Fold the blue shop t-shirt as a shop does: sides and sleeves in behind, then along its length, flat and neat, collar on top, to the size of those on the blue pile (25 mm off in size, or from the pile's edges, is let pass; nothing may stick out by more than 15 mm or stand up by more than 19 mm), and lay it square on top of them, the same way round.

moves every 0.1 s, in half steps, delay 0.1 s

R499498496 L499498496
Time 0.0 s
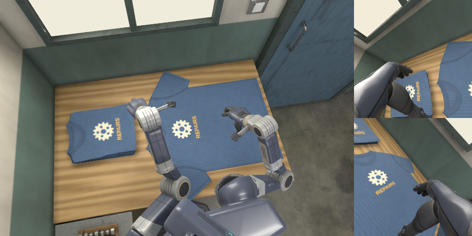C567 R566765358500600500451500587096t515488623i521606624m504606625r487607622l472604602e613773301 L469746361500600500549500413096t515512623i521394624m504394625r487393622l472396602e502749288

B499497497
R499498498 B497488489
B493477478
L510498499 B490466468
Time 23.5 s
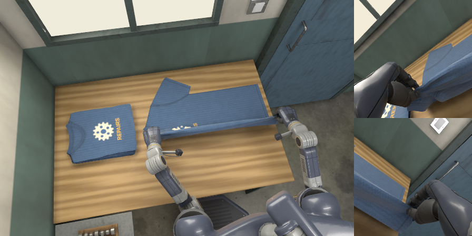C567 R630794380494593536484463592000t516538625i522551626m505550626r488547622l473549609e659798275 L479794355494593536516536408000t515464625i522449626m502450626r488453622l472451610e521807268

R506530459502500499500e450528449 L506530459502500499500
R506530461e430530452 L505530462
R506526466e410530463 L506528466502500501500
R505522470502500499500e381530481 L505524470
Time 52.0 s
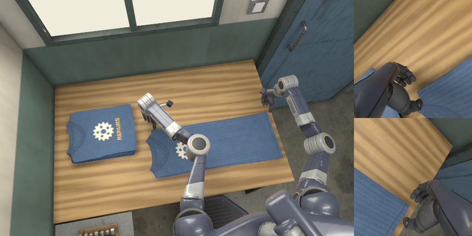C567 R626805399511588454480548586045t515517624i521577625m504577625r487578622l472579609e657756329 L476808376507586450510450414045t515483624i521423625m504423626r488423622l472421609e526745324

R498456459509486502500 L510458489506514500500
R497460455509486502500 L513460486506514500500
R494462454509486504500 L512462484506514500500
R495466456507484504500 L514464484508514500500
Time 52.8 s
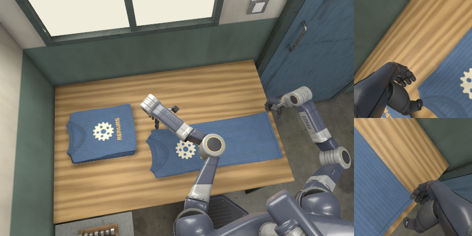C567 R625791382515594469458535584045t515517624i521577625m504577625r487578622l472579609e669760317 L482793371497591459492459409045t515483624i521423625m504423626r488423622l472421609e537738322

R488478447505482505500e521508476 L525474477506518498500
R486480448505482505500e521506476 L525476475504516499500
R487482450505484505500 L522478474504514499500
R487486456505486505500 L521480476504514499500
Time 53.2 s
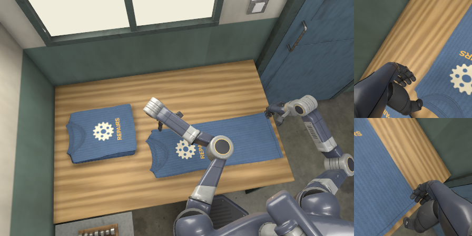C567 R622786371516596476446528579045t515517624i521577625m504577625r487578622l472579609e674762311 L487788366492593463480462410045t515483624i521423625m504423626r488423622l472421609e544736320

R489490464505488503500 L518486481504512499500e520488491
R490492470504492501500 L512490484504508499500e513490495
R493496479502494501500 L510494489502506499500e507494496
R496498486 L504496493
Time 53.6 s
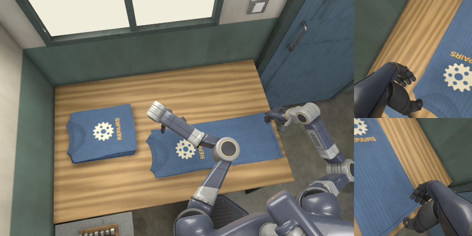C567 R620785364516597482439524575045t515517624i521577625m504577625r487578622l472579609e676765306 L491785362489594467472465410045t515483624i521423625m504423626r488423622l472421609e550733317

L501498496
hold
hold
hold
R493498496500498500500t500498500i500502500m500502500r500502500l500503500 L503500497499502498500t500502500i500498500m500498499r500497500l500497500
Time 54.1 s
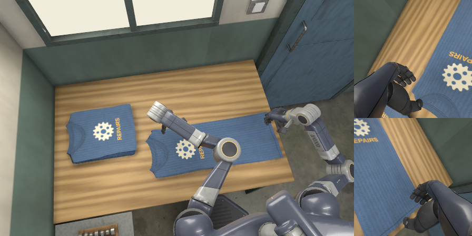C567 R620785363515597481438524575045t515517624i521577625m504577625r487578622l472579609e677765306 L491785362489594467472465411045t515483624i521423625m504423626r488423622l472421609e550733317

R488498493500496500500 L510500499501504498500
R480500487501492502500t500498500r500502500 L517498502503508497500i500498500m500498500r500498500
R471500483503490503500 L525500502503512497500
R461500479503486503500 L536502503503516497500
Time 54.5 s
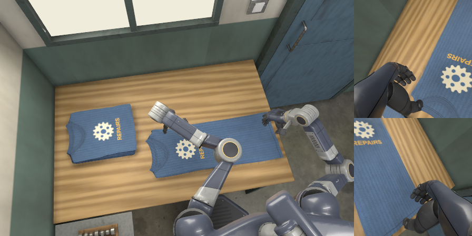C567 R617785362515597482435523572049t515515624i521579625m503579625r487579622l472582609e676766306 L494785363489594469467467412049t515485624i521421625m504421625r488420622l472418609e551733317

R452502475503482503500 L545504505505518497500
R445506471503480503500e486508510 L553506505507522494500e525496485
R440508468503476505500e486508510 L559508505509526494500e525494485
R438508467503474505500 L560510507509528494500e521500486
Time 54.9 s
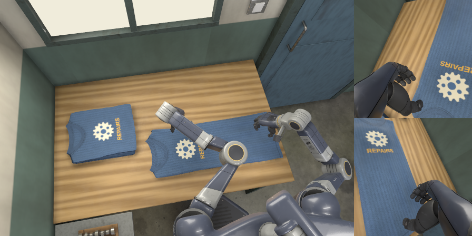C567 R607786357515598487425520563049t515515624i521579625m503579625r487580622l472582609e673768308 L505786365488596475453472417049t515485624i521421625m504420626r488420622l472418609e556733314

R438512467504474507500 L560514507507528494500e519504487
R440514468504476507500 L558516508507528494500
R442516469503476505500 L557516506509528494500
R444518469503474505500 L555518504509528494500
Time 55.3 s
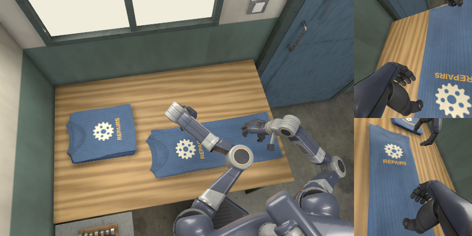C567 R592789349512599493412514546049t515515624i521579625m504579625r487580622l472582609e668772311 L520790367487598484432480429049t515485624i521421625m504421626r488420622l472418609e562734309

R445518471504474507500 L553520505508530492500
R447520472504474507500 L553522505508530492500e509504494
R450522474503476505500 L551524505509528494500
R452524473502476506500e480512503 L549524506507524494500
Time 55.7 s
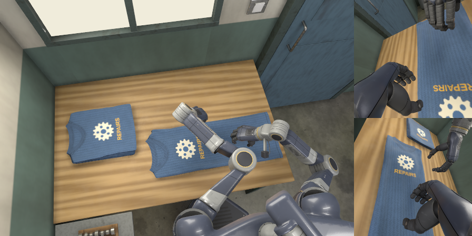C567 R582794344509600497405509530049t515515624i521579625m504579625r487580622l472582609e664776312 L531794369490599492419487443049t515485624i521421625m504421626r488420622l472418609e564735308

R454526475502476506500 L547528504504522493500
R455532477502478506500 L547534504504520493500
R457540478502480506500 L545540505502518493500
R460546479502482506500 L541544506502518493500
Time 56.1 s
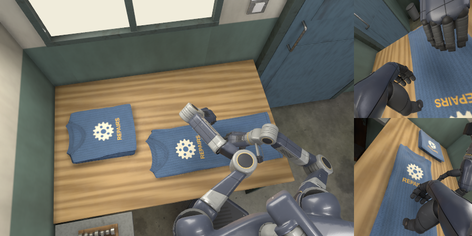C567 R571800339505600499401505512049t515515624i521579625m504579625r487580622l472582609e660779312 L542801371493600496410492457049t515485624i521421625m504421626r488420622l472418609e566738306

R462550481501482504500 L538546505502518493500
R466548482501482504500 L534544504505516495500
R474542486501484504500 L530540503503514495500e494516502
R479534489501488504500 L523534500503512495500e489514507
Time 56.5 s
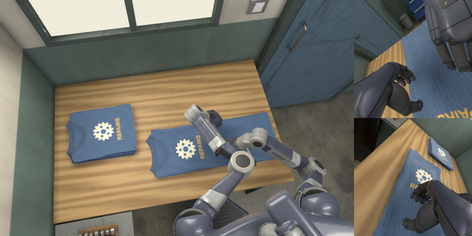C567 R563812336502600500400502497049t515515624i521579625m504579625r487580622l472582609e655785310 L551813372497600499405497470049t515485624i521421625m504421626r488420622l472418609e565744306

R483526492501492502500 L516524500503508495500e491510506
R488518495501494502500 L508516500501506498500
R493510496 L504510499
R497504497500498500500
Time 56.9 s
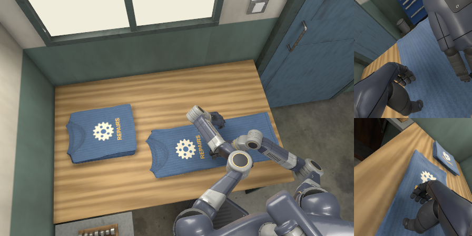C567 R560817335500600500400500492049t515515624i521579625m504579625r487580622l472582609e653787309 L554817373499600500403499475049t515485624i521421625m504421626r488420622l472418609e564746307

hold
L499498498
hold
R499500498 L499500498
R499508498 L499506498
R499514498501500502500 L498512499
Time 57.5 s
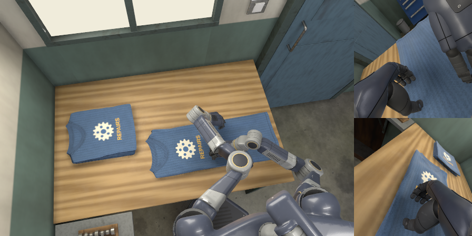C567 R560817335500600500400500492049t515515624i521579625m504579625r487580622l472582609e653787309 L554817373499600500403499475049t515485624i521421625m504421626r488420622l472418609e564746307

R499516498 L498510499501500498500
R497516497 L497510497
R497512497 L497510497
R499506498500500500500 L499508498
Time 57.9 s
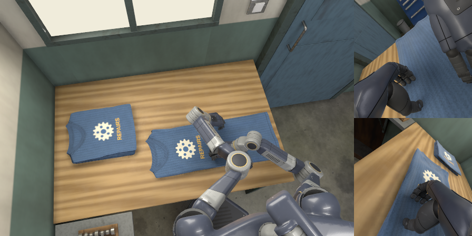C567 R560821334499600500400499492049t515515624i521579625m504579625r487580622l472582609e653789307 L554820373500600500403500475049t515485624i521421625m504421626r488420622l472418609e563748307

R499504498 L499506498
R499504498 L499506498
R499504498 L499506498
L499506498
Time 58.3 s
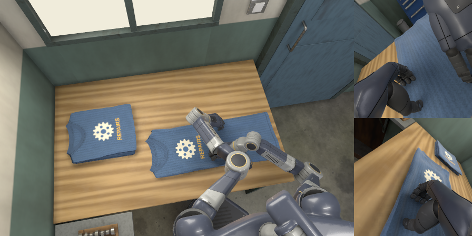C567 R560822334499600500400499492049t515515624i521579625m503579625r487580622l472582609e653789306 L554822373500600500403500475049t515485624i521421625m504421626r488420622l472418609e563749307

R499502498m501500500 L499506498
R499504498 L499508498
Ri500500501 Lt501501500
R500504500 L497506497i500499500
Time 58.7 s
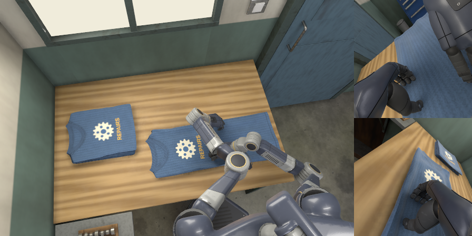C567 R560822334499600500400499492049t515515624i521579625m504579625r487580622l472582609e653789306 L554822373501600501403501475049t515486624i521422625m504421625r488420622l472418609e563749307

Rt501499500m500501500
hold
R499506498i500501500 Li500498500
Lm501499500
R499504498 Li500498501
hold
L499508498
Rt501498500i500501499
Lt501500501m500499501
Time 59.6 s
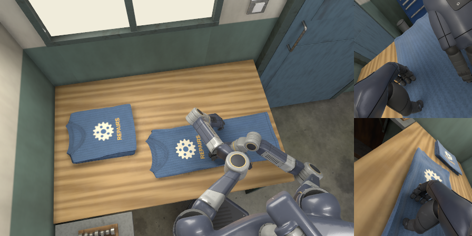C567 R560822334499600500400499492050t515515624i521579626m504580625r487580622l472582609e653789306 L554822373501600501403501475050t515486624i521421626m505421625r488420622l472418609e562749307

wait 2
Rt500504500i500496500m500495500r500495500l500495500 L497508497t500495500i500505500m500505500r500505500l501506500
L497506497i500506500
Rt500505500i500496500r500495500l500495500 Lr500505500l500506500
Ri500496500m500495500r500495500l500495500 Lt500495500i500506500m500505500r500505500l500505500
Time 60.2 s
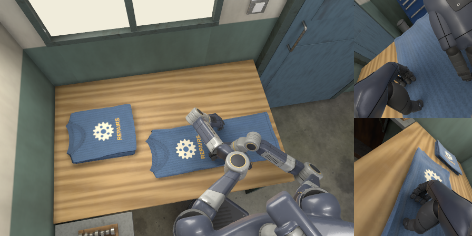C567 R560822334499600500400499492046t515515624i521577625m504577625r487576622l472578609e653789306 L554822373501600501403501475046t515484625i521424626m504423625r488424622l473423609e562749307

Rt500504500r500495500l501495500 Lt500495500i500507500m500505500r500505500l500505500
Rt500499500i500496500m500495500r500495500l501495500 L497506497t500494500i500507500m500505500r500505500l500505500
Rm500495500r500495500l500495500 Lt500494499i500508499m500505500r500505500l500505500
Ri500497500m500495500r500495500l500495500 Lt500493499i500508499m500505500r500505500l500505500
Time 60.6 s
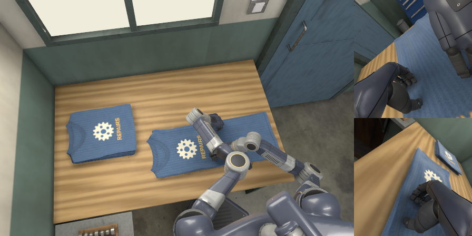C567 R561822334499600500400499492040t515517624i521573625m504572625r487569622l473572609e653789306 L554822373501600501403501475035t515480625i521430626m504429625r488430622l472429609e563749307

Ri500497500m500495500r500495500l500495500 Lt500494499i500507499m500505500r500505500l500505500
Ri500497500m500495500r500495500l500495500 Lt500495500i500506500m500505500r500505500l500505500
Ri500497500m500495500r500495500l500495500 Lt500496500i500505500m500505500r500505500l500505500
Ri500497501m500495500r500495500l500495500 L497508497t500495500i500506500m500505500r500505500l500505500
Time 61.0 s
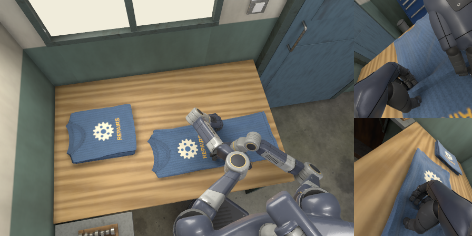C567 R560822334499600500400499492037t515516624i521570625m504568625r487564622l472566609e653789306 L554822373501600500403501475025t515475624i521436626m504435625r488436622l472435609e562749307

Ri500497501m500495500r500495500l500495500 Lt500494500i500507500m500505500r500506500l500505500
Ri500496500m500494499r500495500l500494500 Lt500494500i500507500m500505500r500506500l500505500
R500506500i500494500m500494500r500495500l500494500 L497508497t500494500i500507499m500505500r500506500l500505500
Ri500495500m500494500r500495500l500494500 Lt500493500i500503499m500505500r500506500l500505500
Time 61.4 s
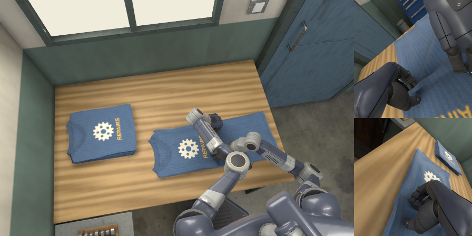C567 R560822334499600500400499492032t515516624i521565625m504562625r487557622l472558609e653790306 L554822373501600501403501475015t515472625i522442627m504441625r488443622l472442609e563749307

Ri500495500m500495500r500494500l500494500 L497508497m500505500r500506499l500505500
Ri500495500m500494499r500494500l500494500 L497506497t501496499m500505500r500506499l500505500
R500504500i500495500m500494499r500494500l501495500 Lm500506500r500506499l501505500
Ri500495500m500494500 Lm500506499r500504500
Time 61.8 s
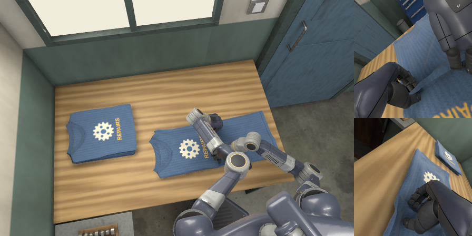C567 R560822334499600500400499492027t515516624i521559625m504557626r487551622l472552610e653790306 L554822373501600501403501475011t514470626i522443626m504445626r487449622l472447609e563749307

Ri500495500m500495500 Lt500494499i499502499m500502499r500501500l501501500
R501506498i500495500m500494500 Lt502480494i499508497m500504497
Ri500494499m500494499 Lt503467488i499515494m500507496l500499500
Ri500494499 Lt505460481i499520491m500511494
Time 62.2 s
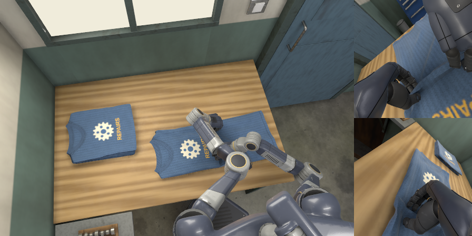C567 R560822334499600500400499492022t515516624i521553626m504552626r487547622l473549610e653790306 L554822373501600501403501475007t515468625i521444625m504447626r487451622l473450609e563749307

Rt500508500i500499500m500499499 L498508499m501511494
R500504500t502523497i499494497m501496498 L498508499i499520491m502512494r500502499l500501500
Rt503537491i498486494m501492496
R499506498t505543484i498482490m501488494 Lt505464481
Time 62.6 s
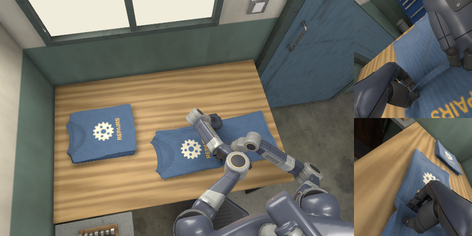C567 R560822334499600501400499492012t514521624i521547624m504549625r487547622l473549610e653789306 L554822373501600501403501475002t515464624i517445625m505447625r487451622l473450609e563749307

Rt505540484i497482491 Li499521491
Ri495483491 Lt503463481r501502500
Rt505539483i496481490m500489494
Rt505539483 Li499521490m498513494
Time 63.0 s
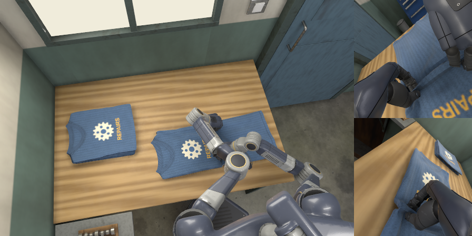C567 R561822335499600501400499492004t515528624i521546624m506547625r487548622l473549610e653789306 L554822373501600501403501475002t517464624i521446626m507448626r487451622l473451609e563749307

hold
Rt505540483i497481490 Li499521490
L497510497t504461480
R499504498 Li500522490m503512494
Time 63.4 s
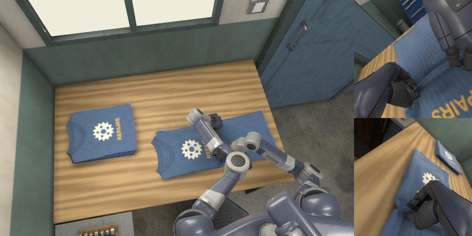C567 R561822335499600501400499492004t515528624i521546624m504548625r487548622l473549610e653789306 L554822373501600501403501475002t516464624i520446626m502449625r488452622l473451609e563749307

L497508497
R498506499 Li499522490
hold
hold
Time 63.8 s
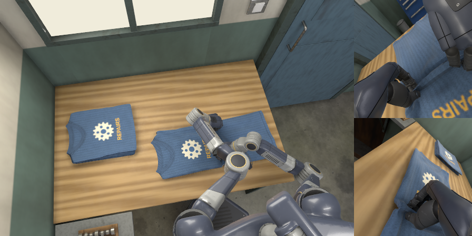C567 R561822335499600500400499492004t515528624i521547624m504548625r487548622l473549610e653789306 L554822373501600501403501475002t517464625i520447626m506449626r488452622l473451609e563749307

L497508497
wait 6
Rt505540482
hold
hold
R497500497 L495504497
R497494497 L495498497499500502500
R497486497499500502500 L495486497
R497474495 L493474498499500504500
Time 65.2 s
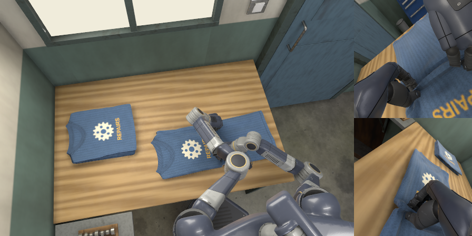C567 R560821335499600500400499492004t515528624i521547625m504548625r487548622l473549610e653789306 L554822373500600500403500475002t517464625i520447626m506449626r488452622l473451609e563749307

R494462493499500502500 L493464496497500505500
R490456494499500504500 L491456496498500507500
R489456497499502504500 L487456497500500506500
R486458495499500504500 L486456495499502504500e502474501
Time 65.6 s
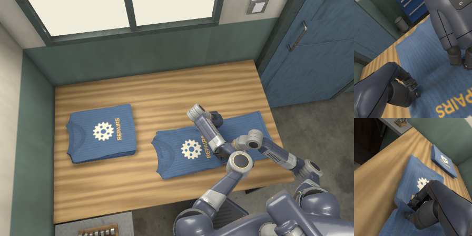C567 R559813334496600499400496492004t515529624i521547625m504548625r487548622l473549610e653788309 L552814373495600499403495475002t517464625i520447626m506449626r488452622l473451609e564746307

R484458496500500506500 L484458496499500504500
R484458496500500506500 L484458496500500506500
R482458494499500504500 L482458494500500506500
R480458493499500504500 L480458495499500504500
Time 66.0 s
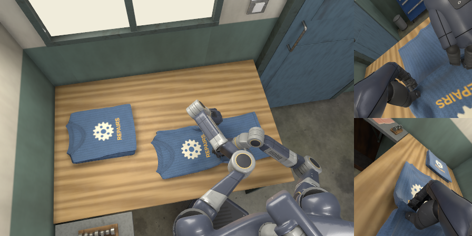C567 R555803333492600498401491492004t515529624i521547625m504548626r487548622l473549610e651785314 L548803372491600498404491475002t517464625i520447626m506449626r488452622l473451609e565741306

R476460494499500504500e488482526 L476460496497500505500
R476462496499500504500e488482526 L476462494497500505500
R478468495499500504500e489486520 L478466495499500504500
R481474492499500504500e489490515 L480472495501500504500
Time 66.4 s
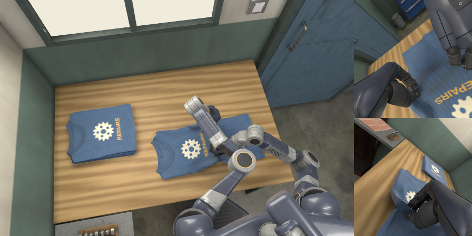C567 R551795333489599498401488492004t515529624i521548625m504548626r487548622l473549610e648782318 L544796371488599497404488476002t517464625i520447626m506449626r488452622l473451609e565738307

R486480495 L486480495501500504500
R491488496501500502500 L493488496
hold
L498498499
